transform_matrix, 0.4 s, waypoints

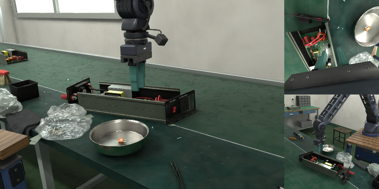R 376 620 104, 2 -7 -100, 6 -100 7, 33. Camera 765 -75 351, -45 83 -33, 89 46 -5
matrix: 0.998 0.061 0.016 0.376 0.062 -0.996 -0.066 0.620 0.012 0.067 -0.998 0.104; gripper: 0.033

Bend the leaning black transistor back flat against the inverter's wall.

matrix: 0.999 0.052 0.005 0.375 0.052 -0.996 -0.069 0.624 0.001 0.069 -0.998 0.095
